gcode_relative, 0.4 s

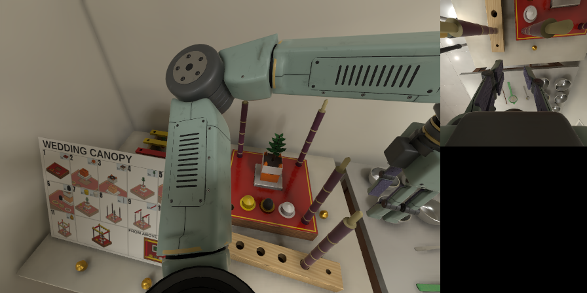R 342 -357 1026, 0 0 -100, 86 -51 0, 40. Base. Head -14 44. Camera 235 -20 1346, 69 -18 -70, -25 -97 0

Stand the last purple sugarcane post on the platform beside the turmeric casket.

G91 G1 X-42.6 Y40.8 Z-8.4 A0.2 B-0.2 C0.0 S40.1
